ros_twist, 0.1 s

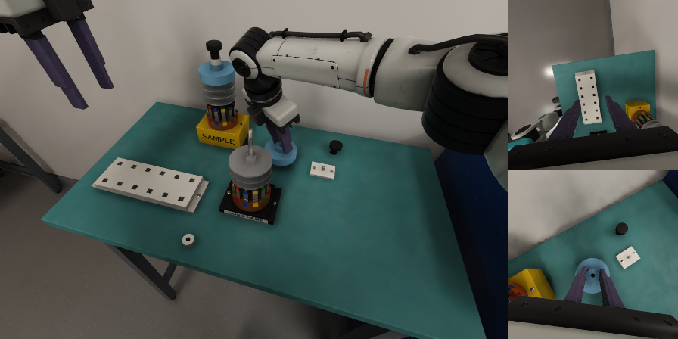R 601 -29 53, 22 -27 -94, -78 -63 0, 30. L 524 340 228, 0 0 -100, 98 -19 0, 60. Base. Head 5 49. Camera 148 6 463, 66 5 -75, 8 -100 0

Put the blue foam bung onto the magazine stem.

right_twist: {linear: {x: -0.001, y: 0.008, z: 0.041}, angular: {x: 0.00, y: 0.00, z: 0.00}}
right_gripper: {position: 0.020}
left_twist: {linear: {x: 0.000, y: 0.000, z: 0.000}, angular: {x: 0.00, y: 0.00, z: 0.00}}
left_gripper: {position: 0.060}
cmd_vel: {linear: {x: 0.000, y: 0.000}, angular: {z: 0.00}}
head: {pan: 0.00, tilt: 0.00}
